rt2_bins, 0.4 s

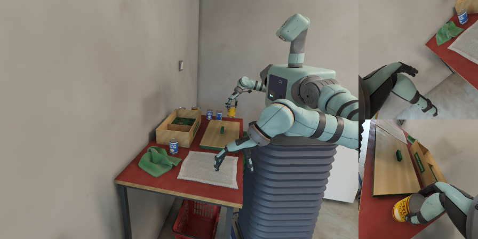R 157 -490 117, 0 0 -100, 92 39 0, 51, tips 14 11 105, 18 74 107, 3 74 105. L 405 471 213, 0 0 -100, -98 20 0, 81, tips 13 10 103, 18 -89 104, 3 -90 105. Base. Camera 577 1002 564, -1 -94 -34, -100 1 0

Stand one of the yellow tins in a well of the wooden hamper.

0 152 131 185 128 128 128 140 128 128 127 129 129 128 128 128 128 128 128 128 128 128 128 0 128 128 128 128 128 128 128 128 128 128 128 128
